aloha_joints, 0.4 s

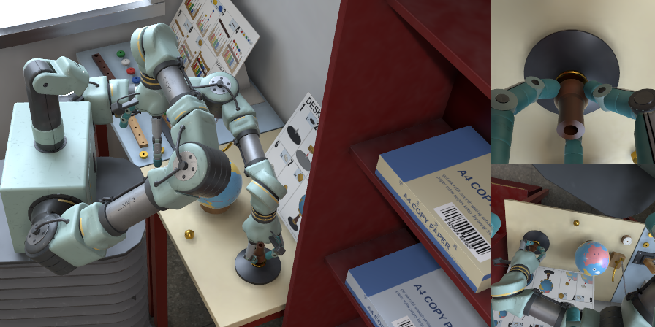R joints 128 9 -65 105 -92 132 153, 251 6 427, 0 0 -100, 0 100 0, 142, tips 0 -82 147, 71 41 147, -71 41 147. L joints 95 4 -108 83 -108 88 -79, 499 -42 53, 0 0 -100, -64 -77 0, 27, tips 0 20 146, 20 -12 146, -19 -10 146. Torso joints 315. Base. Camera 242 -1192 1533, 12 70 -70, 99 -11 7
[1.666, 0.067, -1.877, 1.445, -1.885, 1.531, -1.371, 0.19, 0.000, 0.020, 0.146, 0.020, -0.012, 0.146, -0.019, -0.010, 0.146, 2.234, 0.160, -1.135, 1.831, -1.613, 2.303, 2.662, 1.00, 0.000, -0.082, 0.147, 0.071, 0.041, 0.147, -0.071, 0.041, 0.147, 0.315, 0.000, 0.000, 0.000]

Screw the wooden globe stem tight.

[1.711, 0.056, -1.949, 1.441, -1.794, 1.454, -2.369, 0.08, 0.000, -0.003, 0.134, -0.009, 0.006, 0.126, 0.011, 0.004, 0.127, 2.234, 0.160, -1.136, 1.830, -1.613, 2.303, 2.660, 1.00, 0.000, -0.082, 0.147, 0.071, 0.041, 0.147, -0.071, 0.041, 0.147, 0.314, 0.000, 0.000, 0.000]
